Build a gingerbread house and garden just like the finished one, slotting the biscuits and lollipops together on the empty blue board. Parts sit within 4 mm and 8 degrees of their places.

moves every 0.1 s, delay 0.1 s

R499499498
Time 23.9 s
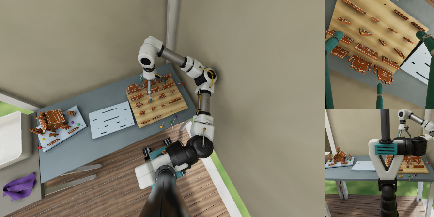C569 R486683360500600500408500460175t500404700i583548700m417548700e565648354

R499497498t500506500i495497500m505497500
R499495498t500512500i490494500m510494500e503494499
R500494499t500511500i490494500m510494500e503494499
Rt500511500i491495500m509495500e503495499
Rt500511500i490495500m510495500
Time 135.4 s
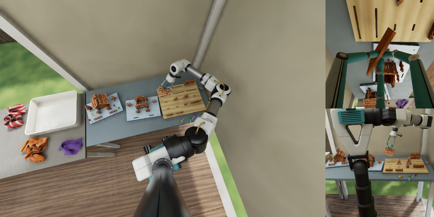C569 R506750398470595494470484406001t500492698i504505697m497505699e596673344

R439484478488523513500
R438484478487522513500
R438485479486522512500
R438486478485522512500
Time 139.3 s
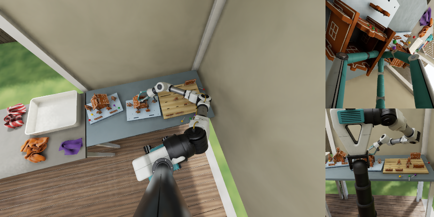C569 R446765376423563489438422490002t500491698i504505698m496505699e578704341

R500498498i501501500m499501500
Rt500499500i501501500m499501500
R501498498t500499500i501501500m499500500
R504495499t500495500i505502500m494502500
R509490500t500488500i512504501m486506500
R516484502t500484500i516507501m483507500
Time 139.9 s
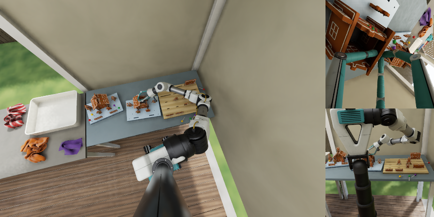C569 R446764376423563489438422490010t500487699i508508698m493507699e579703341

R521479504501499498500t500487500i514506501m486506500
R530480509506495493500
R539484516511490488500
R546491523517485482500
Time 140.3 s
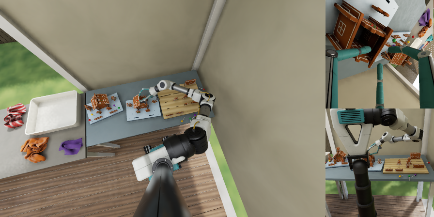C569 R453759378424565489437424488046t500470699i525515699m475515699e584699341

R551497528520481478500i501500500
R553501529521479476500
R554502530521478475500
R554503529518477474500
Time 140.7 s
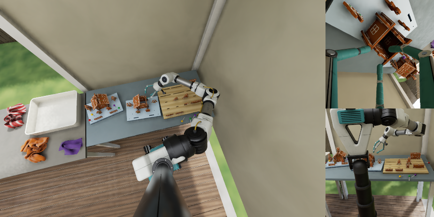C569 R471759387443582491427445460048t500469699i526515699m474516699e587688345

R553503530516476473500
R553504530514475472500
R552504530513474472500
R552504530510474472500
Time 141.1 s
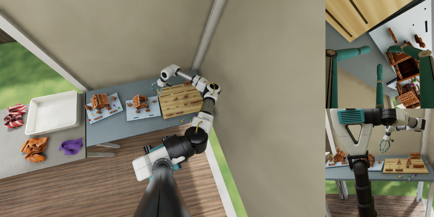C569 R491761397471596497431477432048t500469699i526515699m474516699e585680349

R553505530508474472500
R553506530505474471500
R552507530503473471500
R552507530502474470500
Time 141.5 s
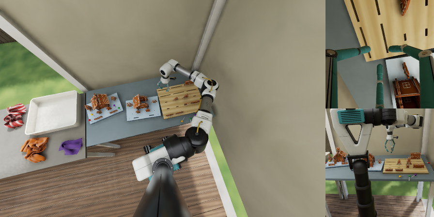C569 R511764408503600503452504412048t500469699i526515699m474516699e579674353

R552507529501474470500
R553507529498475470500
R553508529494476470500
R553508530492477469500
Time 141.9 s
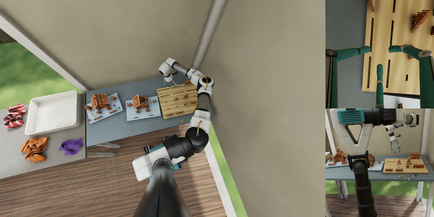C569 R534767420538592510489515402048t500469699i526515699m474516699e569672357

R552509530491478470500
R548512525492481474500
R541515520494485479500
R530517512497491487500
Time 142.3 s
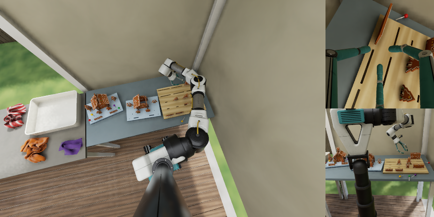C569 R552769430561578513514505401048t500469699i526515699m474516699e561674359

R519515506499495493500
R509510502
hold
hold
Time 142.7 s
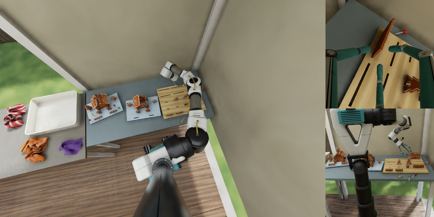C569 R560774433569571516523499403048t500469699i526515699m474516699e556678358

hold
hold
R503501498t500504500i496498500m504497500
R506504498
R511508499i496498500m504498500
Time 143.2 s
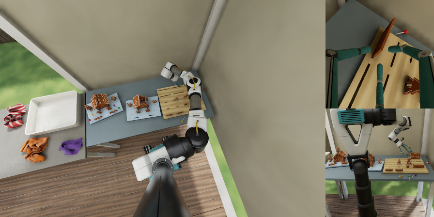C569 R561775434569571516523500403043t500472699i524514699m476514699e557678358

R514511501t500504500i496498500m504498500
R514511501i496498500m504498500
R510509501t500503500i496498500m504498500
R506505500t500503500i496498500m504498500
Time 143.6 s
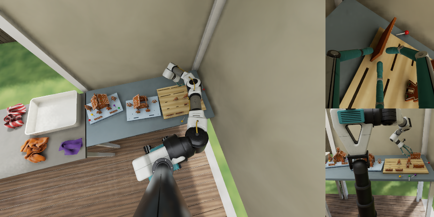C569 R566780434569571516523500403031t500477699i518511699m482511699e557681358

R502501500t500503500i496498500m504498500
Rt500503500i496498500m503498500
R499498499t500503500i496498500m503498500
Rt500503500i496498500m503498500
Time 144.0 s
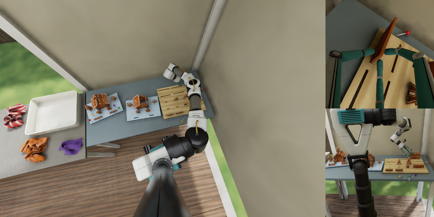C569 R567781435569571516523500403022t500481699i513508699m486508699e557681358

Rt500503500i496498500m503498500
Rt500503500i496497500m503498500
Rt500503500i496497500m503498500
Rt500503500i496497500m503498500
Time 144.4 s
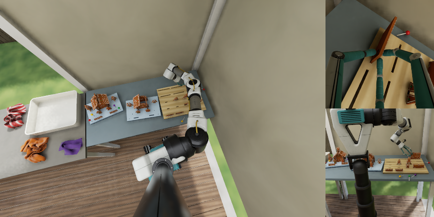C569 R567781435569571516523500403013t500484699i509505699m489506699e557681358

Rt500503500i496498500m504498500
Rt500503500i496498500
Rt500498500i501500500m504498500
Rm504497500
Rm504497500
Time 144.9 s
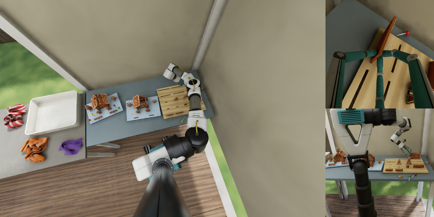C569 R566781435569571516523500403007t500485699i506504700m494504699e557681358

R500495498t500506499i492495497m506496497
R500491498t500518494i476487489m520488489
R500488498t500529488i464480479m533481479
R499486498t500530486i462478476m537479476
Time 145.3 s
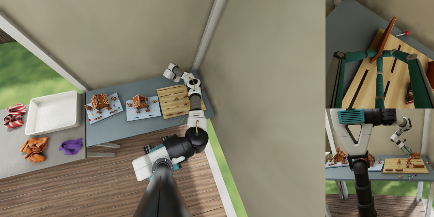C569 R567780435569571516523500403002t500487698i504502699m497502699e557681357

R499486498t500530487i462478476
R499485498t500529487
R498482498500499499500i462478476
R497477498498496498500
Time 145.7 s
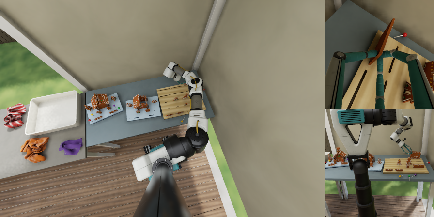C569 R566775435569571516523500403000t500489698i504502699m497502698e559678358

R493471496495488494500
R488466493491480490500
R484460492487473486500e509473503
R482456491485470483500
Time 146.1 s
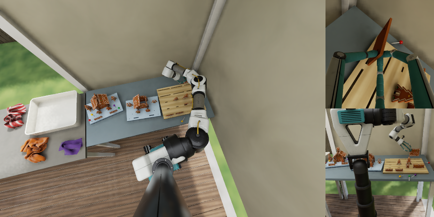C569 R563764434571566524541489410000t500489697i504502699m497503698e564670359

R483458492484471483500
R485464492486475484500
R489479494490482488500
R493492496494489492500
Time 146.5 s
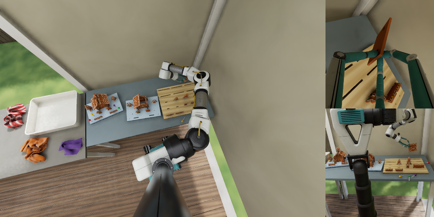C569 R559752433573559535561468428000t500489697i504503699m497503698e566663360

R496500498497495495500
hold
hold
R500498498500500500500
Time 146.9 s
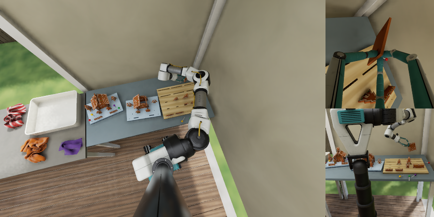C569 R558752433574556538564461434000t500489697i504503699m497503698e565662360

hold
hold
B498502503
B491507510
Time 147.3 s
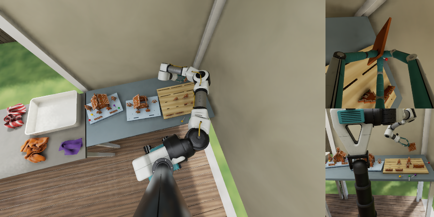C569 R558752433574556538564461434000t500489697i504503699m497503698e565662360

B481514520
B470521531
B462527540
B454532548
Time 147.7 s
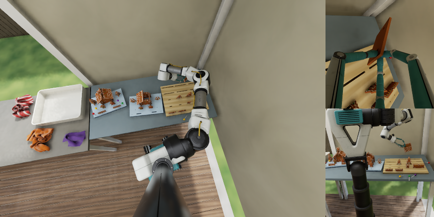C569 R555752431573556538564461434000t500489697i504503699m497503698e561662358

B449535554
B445536558
B445536558
B446535557
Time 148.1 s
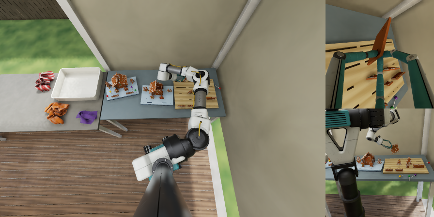C569 R557752432574556538564461434000t500489697i504503699m497503698e568662362

B449533554
B454530548
B462526540
B471521531
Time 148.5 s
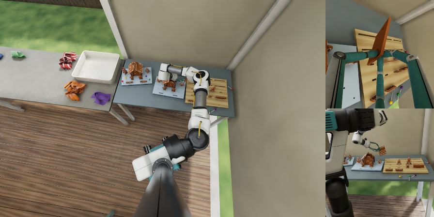C569 R559752434574556538564461434000t500489697i504503699m497503698e569662362

B481514521
B491507510
hold
hold
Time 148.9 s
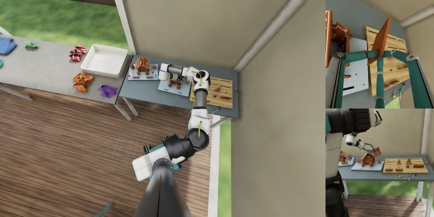C569 R560752434574556538564461434000t500489697i504503699m497503698e568662362

hold
hold
hold
hold
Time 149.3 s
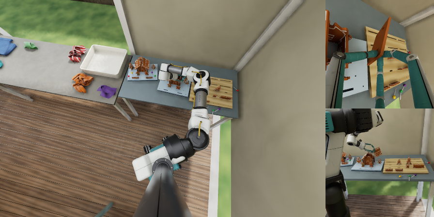C569 R558752433573556538564461434000t500489697i504503699m497503698e565662360

hold
hold
hold
R499494498500499499500
R498491497498497497500
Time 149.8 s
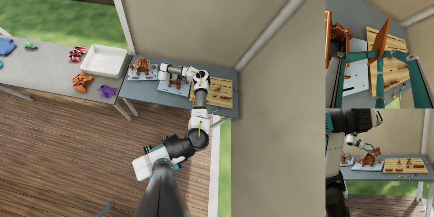C569 R558752433574556538564461434000t500489697i504503699m497503698e565662360

R495494496495492493500
R491501494492486488500
R488509493488481483500
R485513492486477479500
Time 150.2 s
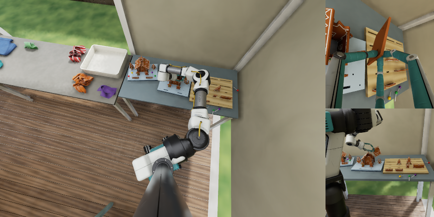C569 R556751432574552542567451443000t500489697i504503699m497503698e563661360

R484515491484476476500
R484516492485477476500
R484518494488483480500
R484520497492489486500
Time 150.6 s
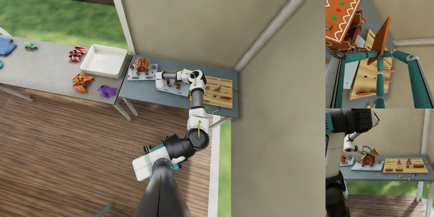C569 R552755431574542553563429469000t500489697i504503699m497503698e557663361

R486518499496494493500
R488515500
hold
R496503499
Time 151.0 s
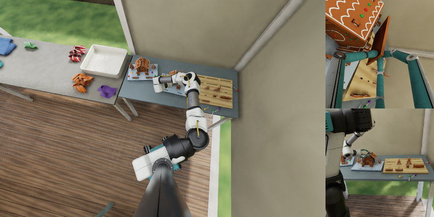C569 R547761431573537557556420481000t500490697i504503699m497503698e550669361

hold
hold
hold
R499499499503501499500
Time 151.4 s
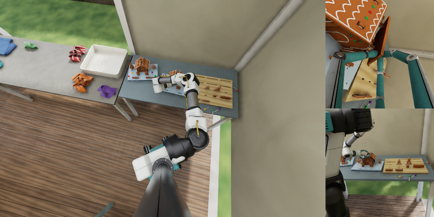C569 R546763431573538558557420481000t500490697i504503699m497503698e548670361

R499500499506502499500
R498502499508504499500
R498502499508504499500
hold
